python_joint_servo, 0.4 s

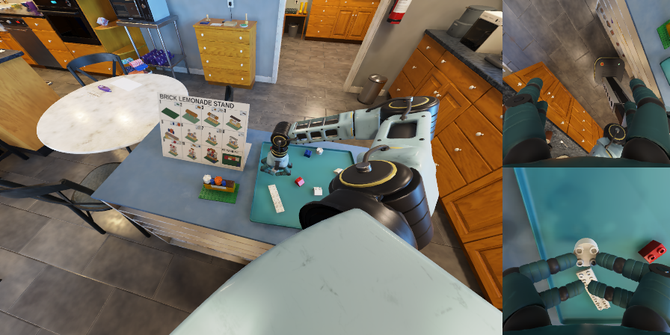R joints 47 86 -77 110 -104 62 -11, 361 -411 48, 0 0 -100, -79 -61 0, 20, tips 19 -18 109, 19 18 110, -19 9 104, -19 -10 105. L joints 2 135 27 87 139 -113 108, 354 353 565, 0 0 -100, 0 -100 0, 112, tips 19 66 131, 19 -66 131, -19 -66 131, -19 66 131. Torso joints 805. Base. Head -41 52. Camera 108 -50 648, 46 -40 -79, -66 -75 0
right.servo_j([0.813, 1.499, -1.345, 1.914, -1.817, 1.090, -0.193])
right.gripper.move(0.020)
right.move_thumb(0.019, -0.018, 0.109)
right.move_index(0.019, 0.018, 0.110)
right.move_middle(-0.019, 0.009, 0.104)
right.move_ring(-0.019, -0.010, 0.105)
left.servo_j([0.033, 2.363, 0.472, 1.514, 2.418, -1.970, 1.884])
left.gripper.move(0.112)
left.move_thumb(0.019, 0.066, 0.131)
left.move_index(0.019, -0.066, 0.131)
left.move_middle(-0.019, -0.066, 0.131)
left.move_ring(-0.019, 0.066, 0.131)
torso.move(0.805)
base.move(0.000, 0.000, 0.000)
head.move(-0.722, 0.915)

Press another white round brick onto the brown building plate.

right.servo_j([0.936, 1.341, -1.318, 1.989, -1.853, 1.294, -0.671])
right.gripper.move(0.005)
right.move_thumb(0.019, -0.012, 0.106)
right.move_index(0.019, 0.008, 0.104)
right.move_middle(-0.019, 0.010, 0.105)
left.servo_j([0.033, 2.363, 0.472, 1.512, 2.419, -1.971, 1.883])
head.move(-0.719, 0.915)
